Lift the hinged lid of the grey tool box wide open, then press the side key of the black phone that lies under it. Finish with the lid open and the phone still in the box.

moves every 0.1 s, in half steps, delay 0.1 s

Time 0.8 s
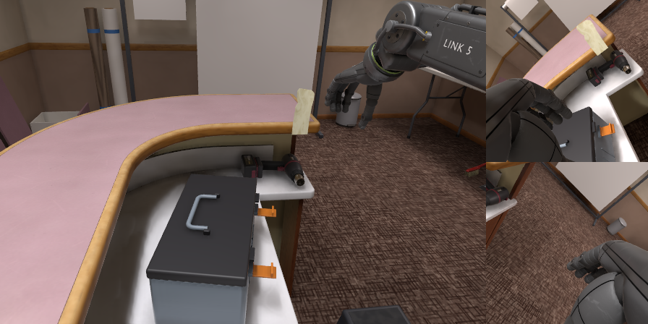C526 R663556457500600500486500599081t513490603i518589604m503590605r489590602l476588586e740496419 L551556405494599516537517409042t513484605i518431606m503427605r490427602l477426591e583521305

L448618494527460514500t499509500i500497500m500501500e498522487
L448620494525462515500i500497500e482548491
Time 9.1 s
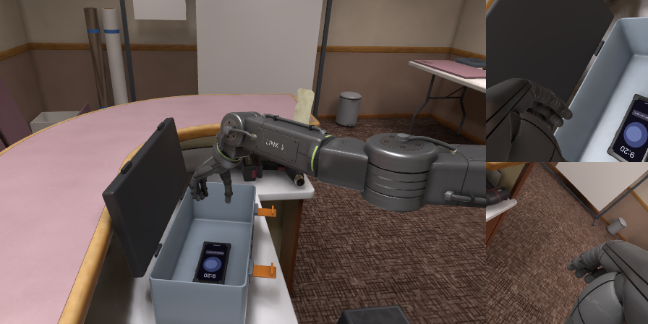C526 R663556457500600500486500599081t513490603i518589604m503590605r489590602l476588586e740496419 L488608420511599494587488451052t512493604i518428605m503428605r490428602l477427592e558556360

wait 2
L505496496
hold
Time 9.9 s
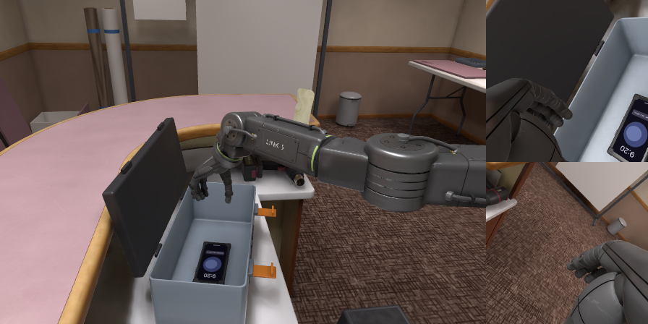C526 R663556457500600500486500599081t513490603i518589604m503590605r489590602l476588586e740496419 L488608420511599494587488451052t512493604i518428605m503428605r490428602l477426592e558556360

L485510516517480499500r500492500
L480514523521474499500l500495498
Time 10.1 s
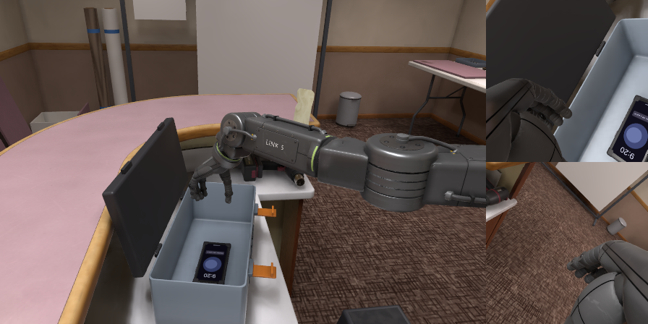C526 R663556457500600500486500599081t513490603i518589604m503590605r489590602l476588586e740496419 L487608421511599497588489454063t512498605i518423606m503423605r490423602l477422590e559557362

L477516526523470498500
L478516528523470498500
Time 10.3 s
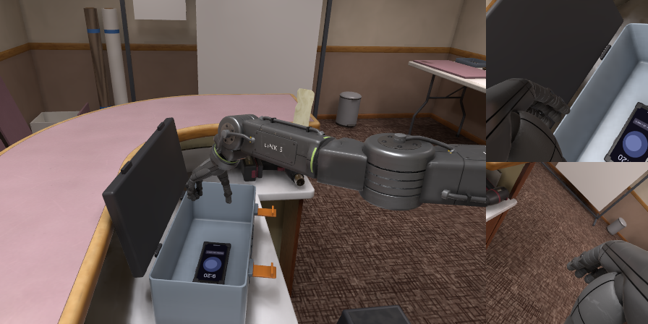C526 R663556457500600500486500599081t513490603i518589604m503590605r489590602l476588586e740496419 L485609423512599504591491460069t512502605i518420606m503420605r490420602l477419589e559558365

L481514525521474499500
L484512518518478500500
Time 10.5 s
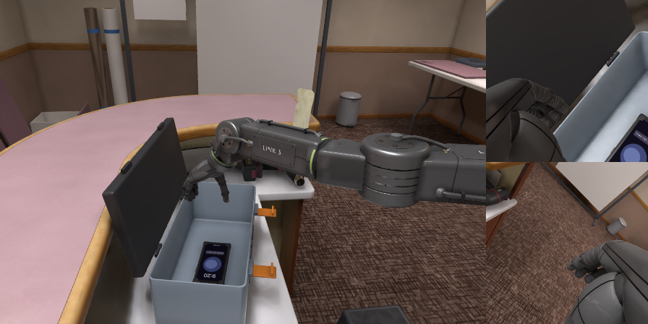C526 R663556457500600500486500599081t513490603i518589604m503590605r489590602l476588586e740496419 L483611426512599511594492467070t512502604i518420606m503420605r490419602l477418589e560559369

L492508511
hold
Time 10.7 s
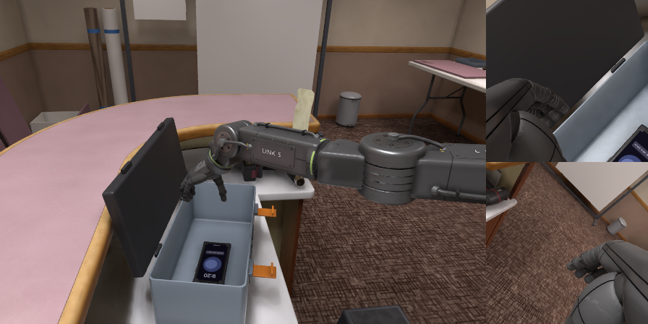C526 R663556458500600500486500599081t513490603i518589604m503590605r489590602l476588586e740496418 L481612428512598517596493472070t512502604i518420606m503419605r490419602l477418589e561560371

hold
L504496498
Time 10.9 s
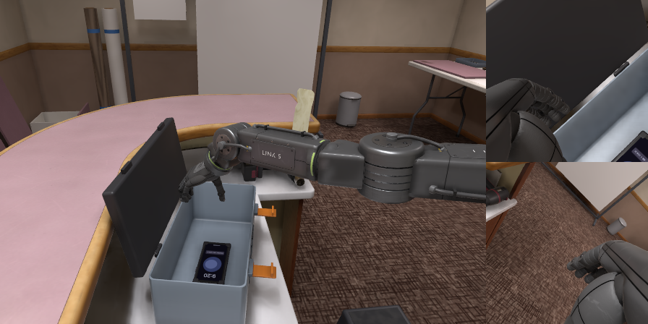C526 R663556457500600500486500599081t513490603i518589604m503590605r489590602l476588586e740496418 L481613428511598518596494474070t512502604i518420606m503419605r490419602l477418589e561561372

hold
hold
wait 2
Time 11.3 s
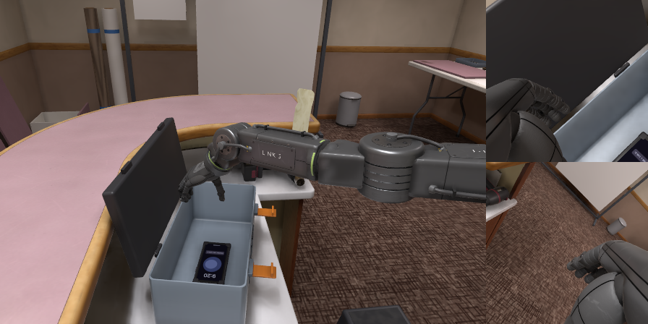C526 R663556457500600500486500599081t513490603i518589604m503590605r489590602l476588586e740496418 L481612428511598518596494474070t512502604i518420606m503419605r490419602l477418589e561561372

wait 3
R504500498 L505500497
R504508498e496510502 L505506497e501510502
R504520498e496522502 L505518497e501522502
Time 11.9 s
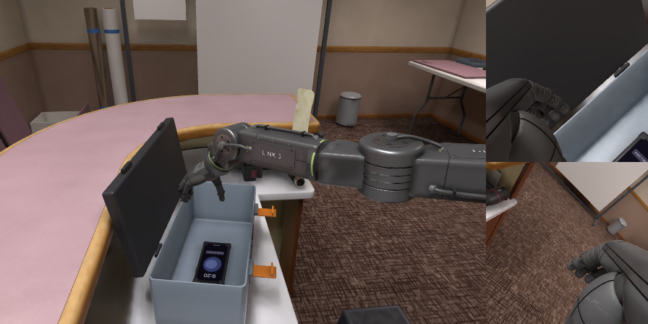C526 R663556457500600500486500599081t513490603i518589604m503590605r489590602l476588586e740496419 L481613428511598518596494474070t512502604i518420606m503419605r490419602l477418589e561561372

R503534496e496538502 L505532497e502536504
R501546497e496550502 L505544497e503548505
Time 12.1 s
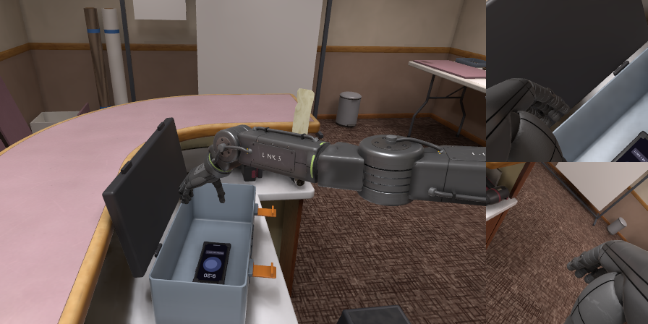C526 R663559457500600500486500599081t513490603i518589604m503590605r489590602l476588586e740499419 L481615428511598518596494474070t512502604i518420606m503419605r490419602l477418589e561563372

R501558497e495558503 L505556497e503558507
R502566499e495560504 L505564497e502564510
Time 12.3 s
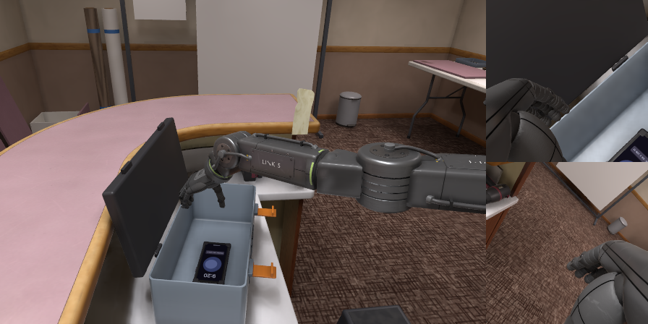C526 R663563457500600500486500599081t513490603i518589604m503590605r489590602l476588586e740503419 L481619428511598518596494474070t512502604i518420606m503419605r490419602l477418589e561567372

R504564498e495560504 L505562497e502562510
R504558498e497558504 L505558497e502558508
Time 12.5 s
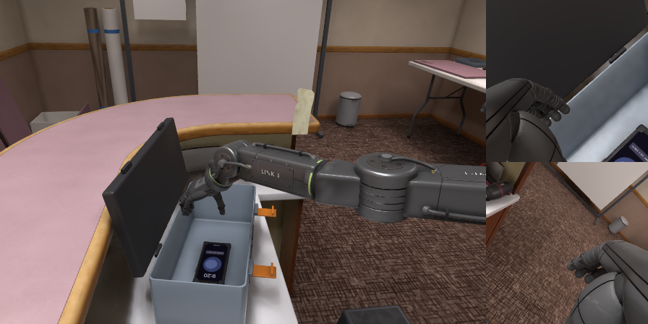C526 R663569457500600500486500599081t513490603i518589604m503590605r489590602l476588586e740508419 L481625428511598518596494474070t512502604i518420606m503419605r490419602l477418589e561572372

R504556498e496556502 L505554496e502556508
R504552498e496556502 L505550496e503554505
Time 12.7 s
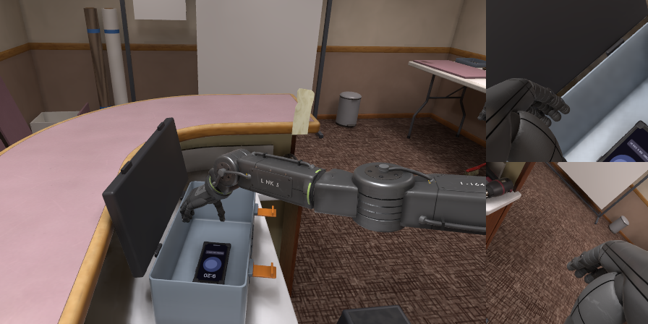C526 R663573457500600500486500599081t513490603i518589604m503590605r489590602l476588586e740512419 L481630428511598518596494474070t512502604i518420606m503419605r490419602l477418589e561577372

R504550498e496554500 L505548496e503554505
R503552496e496556502 L504550498e503556505
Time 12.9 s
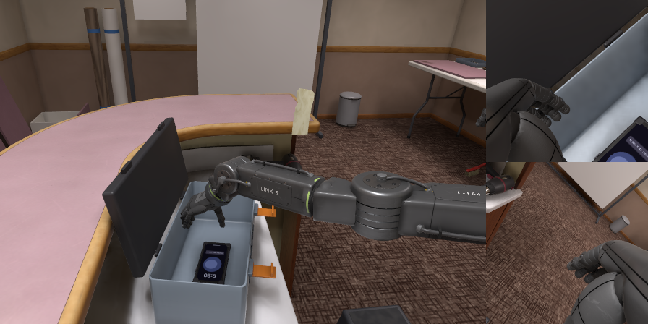C526 R663578457500600500486500599081t513490603i518589604m503590605r489590602l476588586e740516419 L481634428511598518596494474070t512502604i518420606m503419605r490419602l477418589e561581372

R503552496e496556500 L504550498e503556505
R503556496e496558502 L504554498e503558505
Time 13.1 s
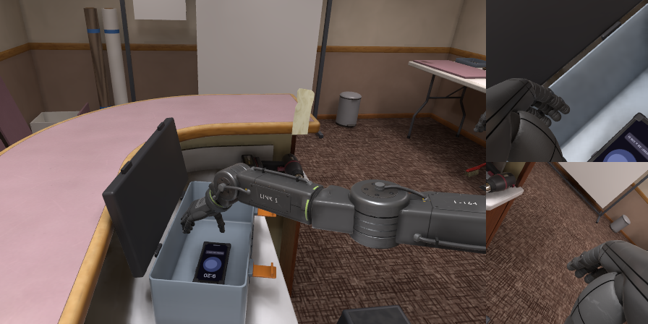C526 R663582457500600500486500599081t513490603i518589604m503590605r489590602l476588586e740521419 L481638428511598518596494474070t512502604i518420606m503419605r490419602l477418589e561585372

R502552499e496558502 L505552497e502558504
R502554499e496558502 L505552497e503558505
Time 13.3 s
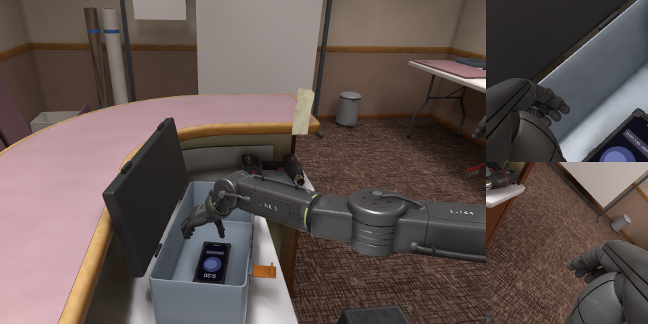C526 R663586457500600500486500599081t513490603i518589604m503590605r489590602l476588586e740525419 L481643428511598518596494474070t512502604i518420606m503419605r490419602l477418589e561590372

R502554499e496558502 L505552497e503558505
R504556498e496558502 L505554497e503558505
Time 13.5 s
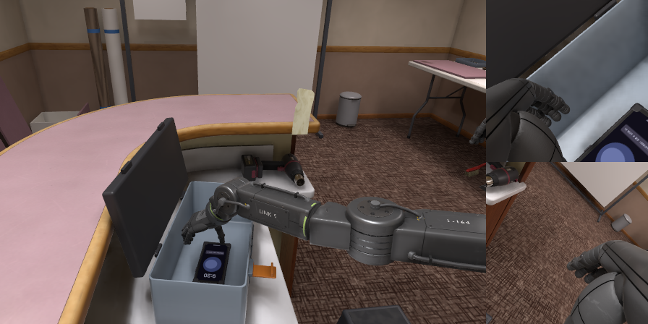C526 R663591457500600500486500599081t513490603i518589604m503590605r489590602l476588586e740529419 L481647428511598518596494474070t512502604i518420606m503419605r490419602l477418589e561594372

R504556498e496556502 L503554496e503556505
R504552498e498556501 L503552496e503556505
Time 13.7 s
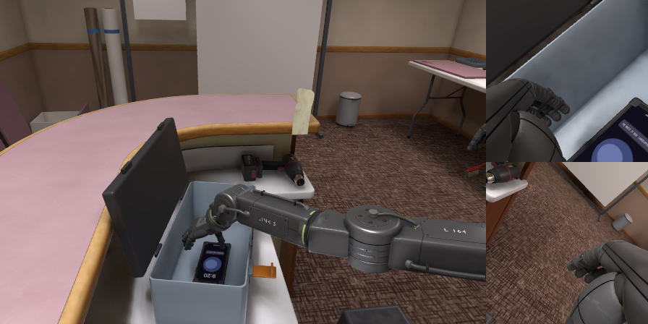C526 R663595457500600500486500599081t513490603i518589604m503590605r489590602l476588586e740534419 L481652428511598518596494474070t512502604i518420606m503419605r490419602l477418589e561599372

R503552496e496556502 L503550496e503556505
R501550497e496556502 L505548497e502554504
